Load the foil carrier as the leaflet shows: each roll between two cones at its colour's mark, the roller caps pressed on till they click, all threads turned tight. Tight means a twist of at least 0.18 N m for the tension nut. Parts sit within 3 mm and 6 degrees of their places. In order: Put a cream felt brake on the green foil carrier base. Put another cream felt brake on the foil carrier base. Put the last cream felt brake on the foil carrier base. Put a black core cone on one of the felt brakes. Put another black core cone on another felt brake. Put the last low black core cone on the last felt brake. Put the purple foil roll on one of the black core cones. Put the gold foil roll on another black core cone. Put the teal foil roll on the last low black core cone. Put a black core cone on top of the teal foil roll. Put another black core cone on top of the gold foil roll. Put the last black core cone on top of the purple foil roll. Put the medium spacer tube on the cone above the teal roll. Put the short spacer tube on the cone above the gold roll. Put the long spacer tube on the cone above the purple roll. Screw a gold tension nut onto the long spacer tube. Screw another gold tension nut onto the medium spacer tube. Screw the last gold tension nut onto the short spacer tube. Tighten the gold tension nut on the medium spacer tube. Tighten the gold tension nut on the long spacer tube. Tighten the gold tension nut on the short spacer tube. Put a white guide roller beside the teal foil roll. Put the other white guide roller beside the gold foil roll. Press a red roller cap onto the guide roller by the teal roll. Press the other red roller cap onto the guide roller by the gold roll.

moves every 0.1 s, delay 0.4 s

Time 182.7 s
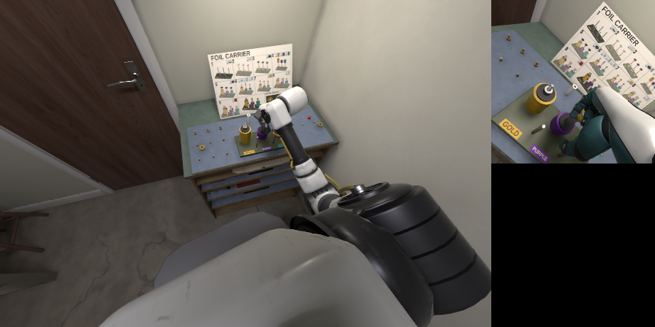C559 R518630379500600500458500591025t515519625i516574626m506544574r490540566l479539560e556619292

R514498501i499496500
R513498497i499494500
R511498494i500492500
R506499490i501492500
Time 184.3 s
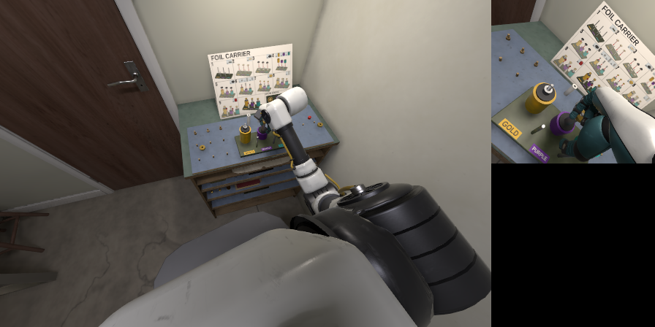C559 R518630379500600500458500591023t515519625i517570625m506544574r490540566l479539560e556619291

R518499503
R517499498i498495500
R513498493i499492499
R506498489i500493499
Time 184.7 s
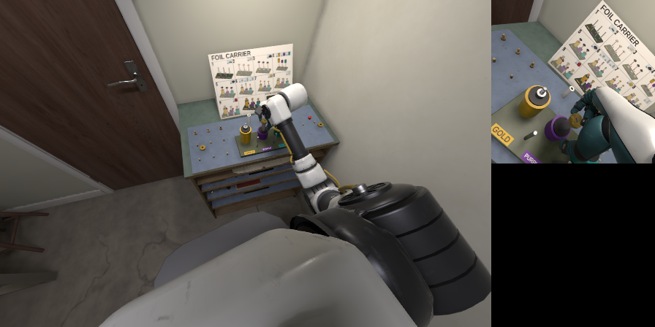C559 R520630383500600500457500590028t515519625i516581626m506544574r490540566l479539560e556617294

R500498488i500494499
R494498488i500496500
R489499489i501497500
R484499492
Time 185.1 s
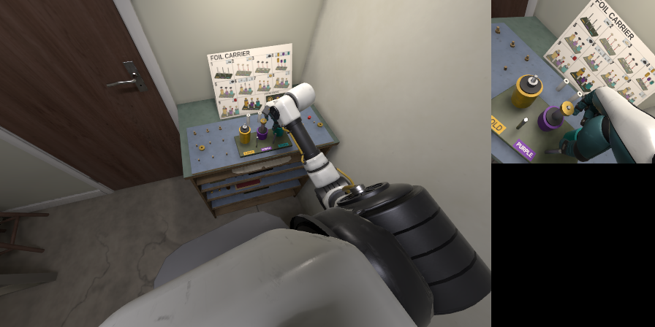C559 R526630382500600500458500591027t515518625i514578625m506544574r490540566l479539560e564615294

R482500496
R482500501i501505501
R485500506i500507502
R491500510i500509502
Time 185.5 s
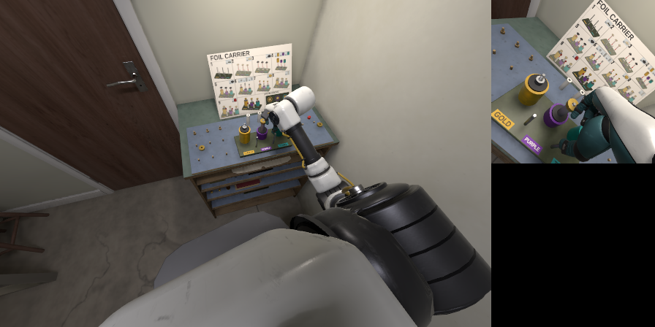C559 R524630378500600500458500591023t515518625i514570624m506544574r490540566l479539560e564616291

R498500512i499507501
R504499511i499507500
R510499510
R515499508
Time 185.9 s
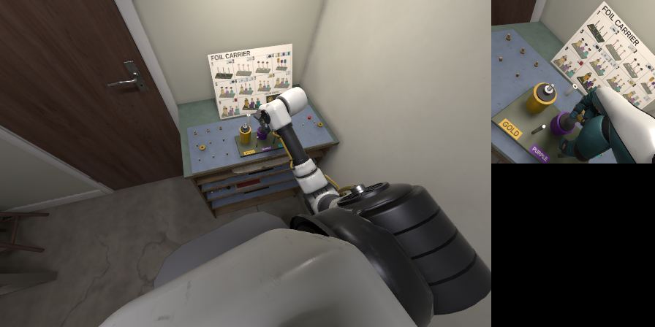C559 R518630379500600500458500591024t515519625i516572625m506544574r490540566l479539560e556619291

R518499503i498499500
R516499498i498495500
R513498493i499493500
R506497489i500493499
